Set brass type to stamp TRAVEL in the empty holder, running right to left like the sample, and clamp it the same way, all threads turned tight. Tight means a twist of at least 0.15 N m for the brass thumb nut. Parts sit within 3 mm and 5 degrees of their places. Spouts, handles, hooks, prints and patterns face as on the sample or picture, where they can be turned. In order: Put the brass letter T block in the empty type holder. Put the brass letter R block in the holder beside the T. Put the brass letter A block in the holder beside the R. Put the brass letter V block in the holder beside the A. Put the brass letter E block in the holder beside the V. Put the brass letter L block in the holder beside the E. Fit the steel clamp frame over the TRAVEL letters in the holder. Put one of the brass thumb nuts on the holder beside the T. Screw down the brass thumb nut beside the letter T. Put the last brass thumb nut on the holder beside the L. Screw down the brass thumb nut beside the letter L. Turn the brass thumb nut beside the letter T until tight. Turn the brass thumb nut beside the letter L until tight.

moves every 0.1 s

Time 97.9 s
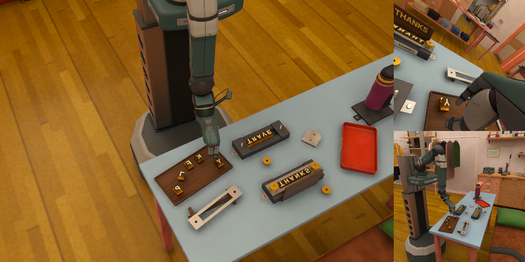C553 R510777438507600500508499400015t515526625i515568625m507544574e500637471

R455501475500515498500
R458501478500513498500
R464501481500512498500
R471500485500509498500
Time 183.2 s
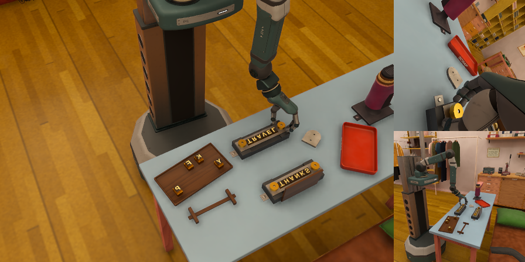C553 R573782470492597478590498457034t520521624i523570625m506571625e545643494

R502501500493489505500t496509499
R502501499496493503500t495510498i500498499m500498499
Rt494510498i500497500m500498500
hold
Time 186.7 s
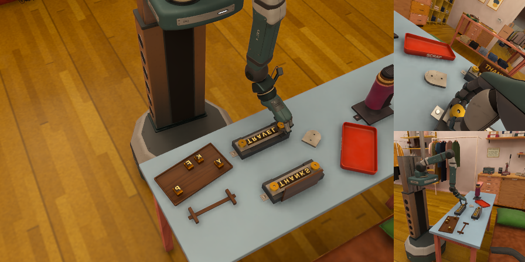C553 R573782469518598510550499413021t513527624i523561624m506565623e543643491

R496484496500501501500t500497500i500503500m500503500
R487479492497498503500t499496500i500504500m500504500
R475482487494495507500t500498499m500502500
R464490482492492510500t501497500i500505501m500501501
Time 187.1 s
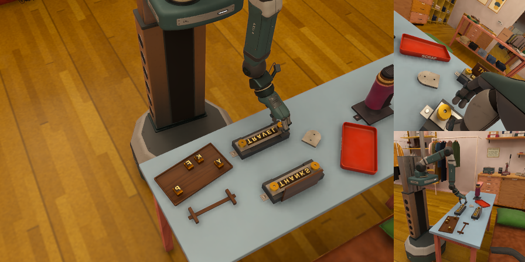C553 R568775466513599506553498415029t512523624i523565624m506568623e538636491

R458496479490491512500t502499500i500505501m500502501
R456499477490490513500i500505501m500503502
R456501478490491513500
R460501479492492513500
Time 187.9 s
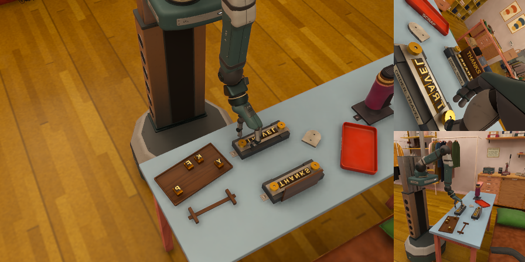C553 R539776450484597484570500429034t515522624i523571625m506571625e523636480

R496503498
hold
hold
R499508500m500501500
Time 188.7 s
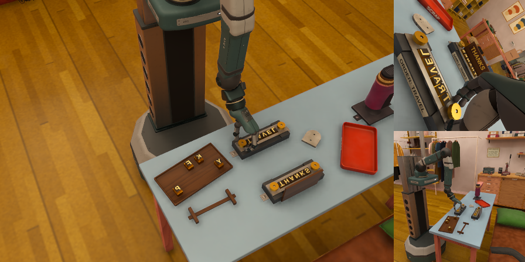C553 R537781450483597483571500429034t515522624i523571625m507572625e523641477

R500500500
hold
Rt500504501i500495500m500495500
hold
Rt500504500i500495500m500495500
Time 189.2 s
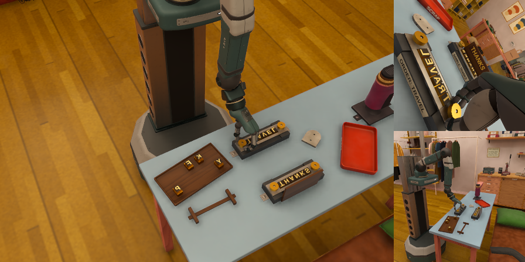C553 R537781450483597483571500429027t515525625i523567625m506568625e523641477

Rt500505500i500495500m500495500
Rt500506500i500495500m500495500
Rt500500499i500494500m500495500
Rt500506498i500497499m500498499
Rt501517495i499493497m499494497
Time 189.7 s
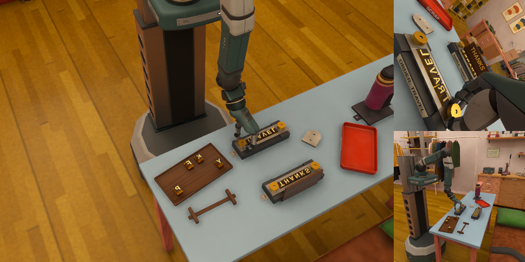C553 R538781450484597483571500429023t515526624i524563626m507564626e523641478

Rt503527491i498489495m499490494
Rt503528490i498487495m499488494
R500500500500501500500m500488495
R500499499502504498500
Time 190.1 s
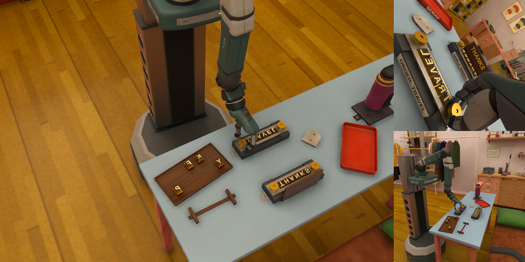C553 R537781450484597484570500429020t515529624i524563625m506564625e523641477

R499499499504507496500
R499500498504509495500i498487496
R499500498504510494500
R499499499504510494500
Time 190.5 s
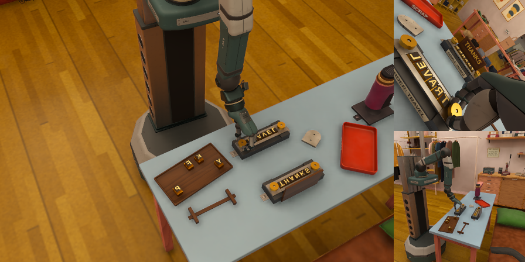C553 R537781450490599492560500420019t515529624i524563625m506564625e522640477

R499500499504510494500
R499500499504511494500
R499500499504511494500
R499500499504510494500
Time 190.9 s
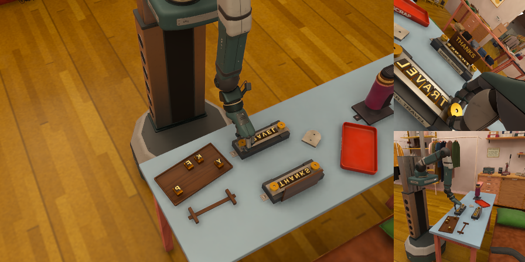C553 R537781450498600499547500412019t514529624i524563625m506564625e521640477

R499500499503510494500
R499500499503510493500
R499500499502511493500
R498500499502511493500
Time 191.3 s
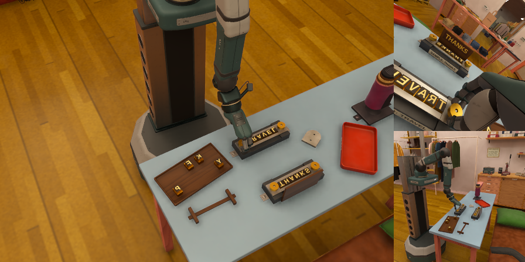C553 R537781450507600502533500406019t514529624i524563625m506563624e520641476

R498500500502510493500
R499500500502510493500
R499500500502510493500
R499500500502510493500t506526491i497487495
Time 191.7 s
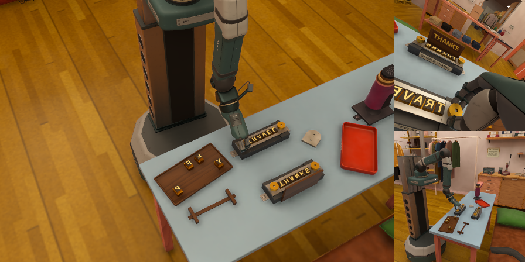C553 R537781450517598503520500402019t514529624i524563625m506563624e519642475

R499500500501510492500
R499500500501510492500
R499500500501509493500
hold
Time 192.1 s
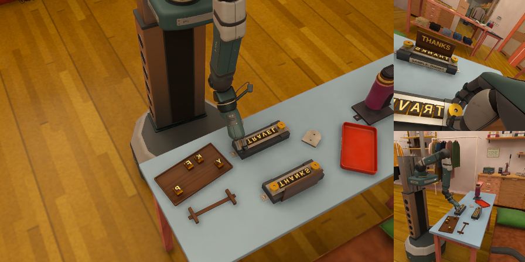C553 R537781450527596502507500400020t515528624i523563625m506563624e518643474

R500500500500502498500
hold
hold
R500500500500500500500t504521494i499490497m499492498
R500500500500499501500t501507498i500496499m500497499
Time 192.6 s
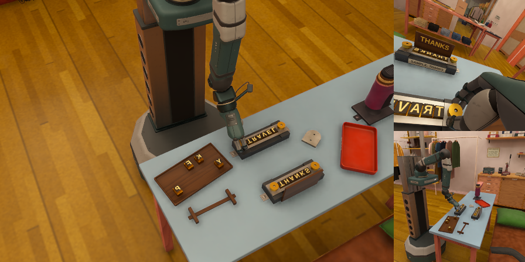C553 R537781450528596501506500400020t515528624i523563625m506563624e518643474

R501500500499496503500t500499500i500501500m500501500
R501500501498493505500t500497500i499503500m500503500
R502500501497488508500t500496500i499505500m500505500
R503500501495484511500t500495500i500508500m500508501
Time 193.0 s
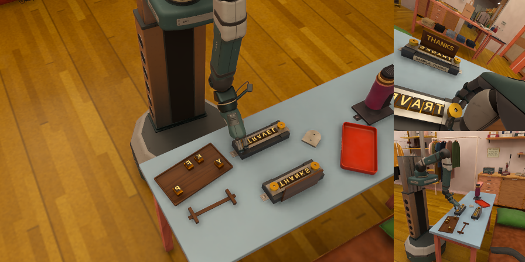C553 R537781450520598501516498401026t514525624i523566626m506566624e519643475

R503499501494481513500m500508501
R503499501494480514500t501498500i501503500m500503501
R503500501494479515500t501500500
R503500501494479514500
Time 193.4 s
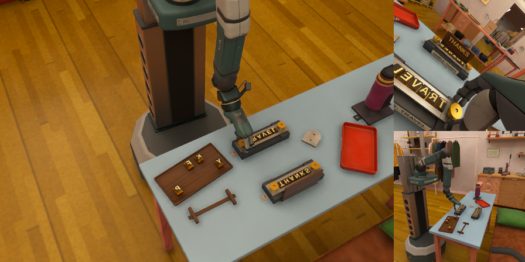C553 R537781450501600495545495411035t515522624i524572626m506572625e521642476

R502500501494480513500
R502500501495482512500
R502500501496485510500
R501500501497489507500
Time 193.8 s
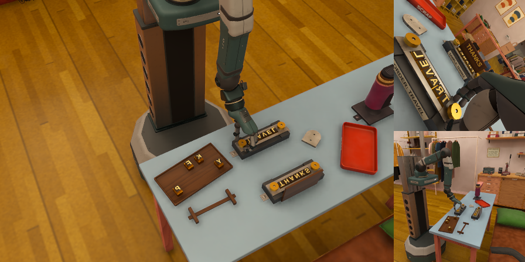C553 R537781450486598486567499425035t515522624i524572626m506572625e522641477

R501500501498494504500
hold
R500500500
hold
Rt500505500i500499500m500495500
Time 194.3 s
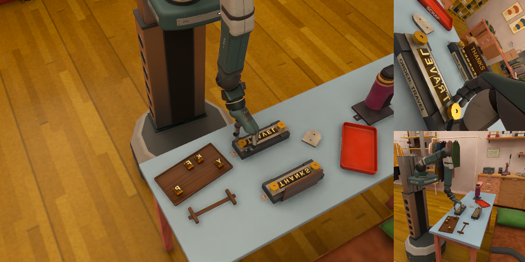C553 R537781450484597483571500429035t515522624i524572626m506571625e523641477

hold
Rm500495500
Rt500504500m500495500
Rt500499500m500495500
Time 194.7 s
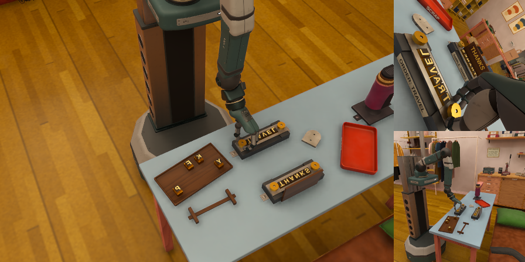C553 R537781450484597483571500429027t515526625i524572626m506565625e523641477

Rm500495500
Rt500509498i499494499m500496498
Rt501520495i499490498m500492496
Rt501517496i499492498m500494497
R500500499502504498500t501511497i500497499
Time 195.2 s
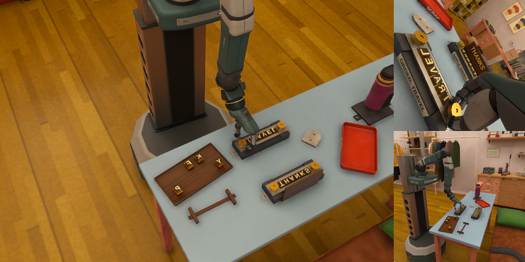C553 R537781450484597483570500429021t516528624i523565625m506564625e523641477

R500500499504507496500t501514496i500496499m500491497
R500499499504509495500t501517495i499495499m500490496
R500500499504510494500t502519494i499494498m499489495
R499500498505511494500t503522493i499493498m499488495
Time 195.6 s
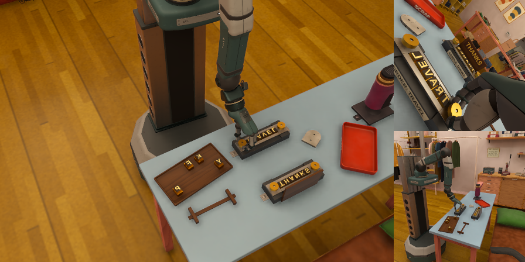C553 R537781450489599491562500421021t514528624i523564624m506564625e522640477

R499499498505511494500t504525492i499492498m499487495
R499499499504511494500t505526491i499492498m500487495
R499500499503510494500
R499500499503510494500
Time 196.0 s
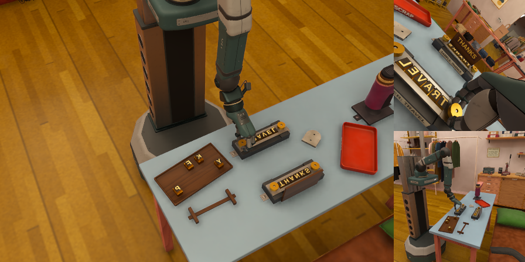C553 R537781450496600498549500413020t512529624i524563624m507564625e521640477

R499500499503511493500
R498500499503511493500
R498500499503511493500t509526490m499486494
R498500499503510493500
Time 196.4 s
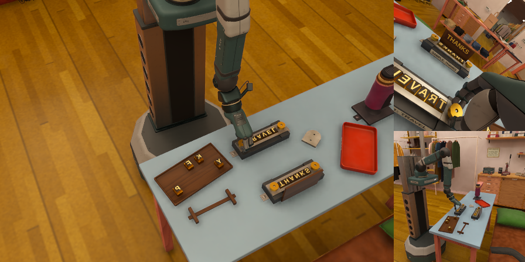C553 R537781450506600502535500406020t512529624i524563624m507564625e520640476

R498500499502510493500
R498500499502510493500
R498500499502511493500
R498500499502511492500t510526491i498492497
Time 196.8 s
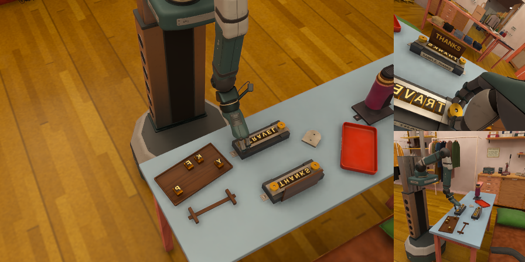C553 R537781450516599503521500402020t512529624i524563625m507564625e519641475

R498500500501510492500
R498500500501510492500
R498500500501509493500
R499500500501506495500
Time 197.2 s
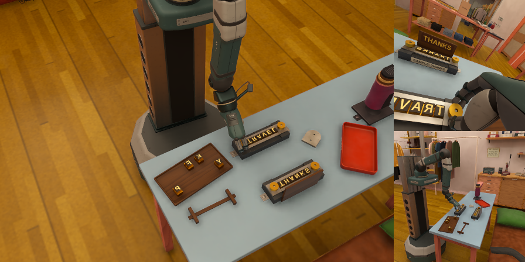C553 R537781450527596502508500400020t512529624i524564625m507564625e519643474

Rt511526491m498486495
hold
Rt512526491
R499500499500500500500t510520494i499494498m500489497
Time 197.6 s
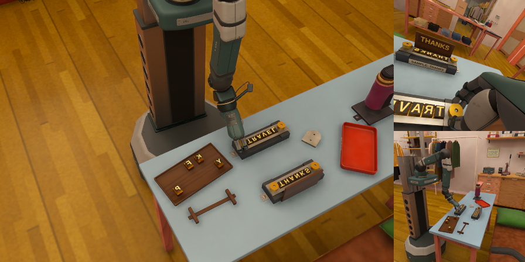C553 R537781450528596502506500400020t512529624i523564625m506564625e519643474

Rt503507498i500498499m500496499
R500500499499499501500t499499500i500501500m500501500
R500500500499496503500t500497500i500503500m500503500
R501500500498493505500t501496500i500505500m500505500
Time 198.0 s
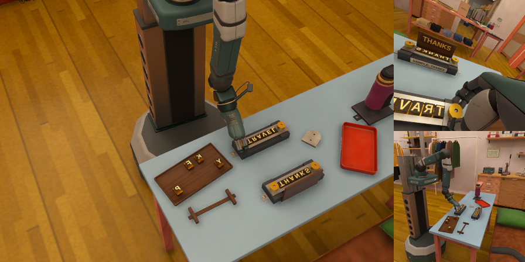C553 R537781450525597501510499401025t512526624i524566625m506567625e519643474

R501500500497488509500t503494500i500508500m500507500
R502500500496484512500i500505500m500504500
R502500501495481513500t502498500
R503500501494480514500
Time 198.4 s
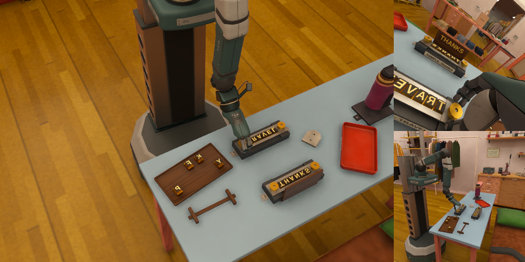C553 R537781450509600499534496406035t514522624i524572625m506572625e520642475

R503499501494479514500
R503499501494479514500
R502500501494480513500
R502501501494482512500
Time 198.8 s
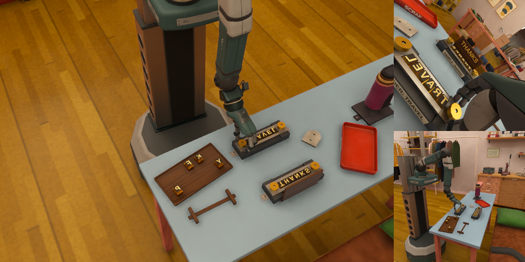C553 R537781450490599489560497420035t514522624i524572625m506572625e521641477

R502501501496485510500
R501500502497489508500
R501500501498494504500
hold
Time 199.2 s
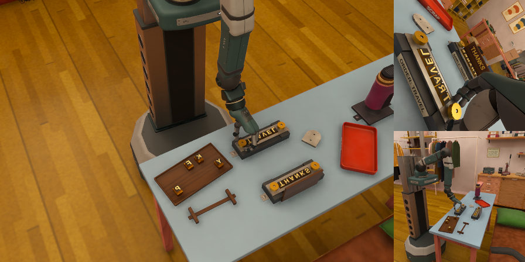C553 R537781450483597483571500429035t514522624i524572625m506572625e523641477

R500500500
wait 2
Rt501505500i500497500m500496500
hold
Rm500496500
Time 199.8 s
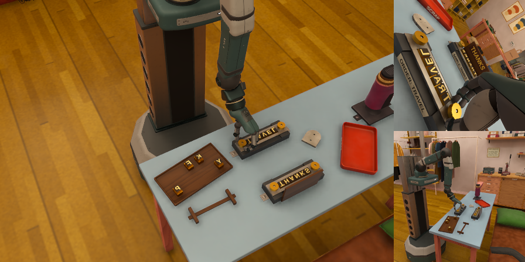C553 R537781450483597483571500429029t515525624i524570625m506569625e523641477

Rt500503500i500497500m500495500
Rt500503500
Rt500498500i500497500m500495500
Ri500497501m500501500
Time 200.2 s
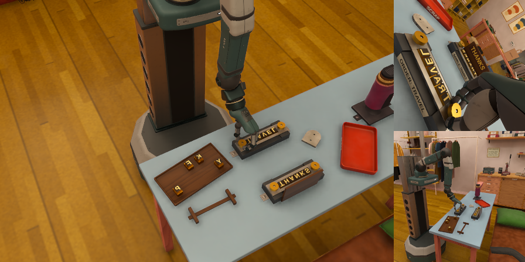C553 R537781450484597483571500429025t515526624i524566625m506565626e523641477

Rm500501500
Ri500496500
Ri500494500
Rt500504499i500497499m500498499
Rt501514497i499493498m500493497
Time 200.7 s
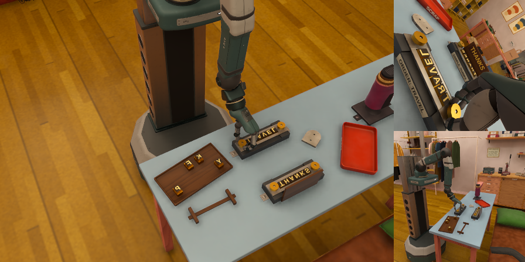C553 R538781450484597483570500429023t515526624i524563626m506565625e523641477

Rt502524493i498489495m500489495
Rt503525492i498487495m500488495
Rt502521493i498488496m499489496
R500499499502504498500t502516495i498490497m499492497
R499499499504507496500
